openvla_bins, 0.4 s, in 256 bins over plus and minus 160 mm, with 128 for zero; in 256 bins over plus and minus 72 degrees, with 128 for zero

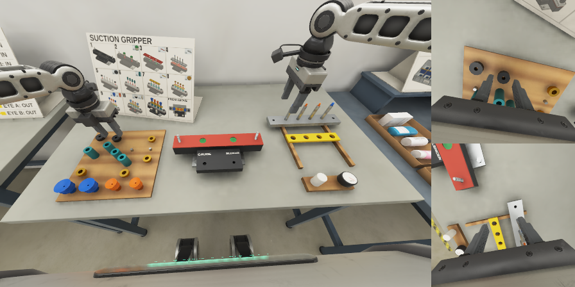R 240 -134 467, -1 62 79, -5 -79 62, 64. L -373 -37 517, 0 61 79, 100 -4 3, 41. Base. Head -3 52. Camera 426, 0 -61 -79

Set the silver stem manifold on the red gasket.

193 106 142 128 128 128 148 128 128 128 128 128 128 96 128 128 128 128 128
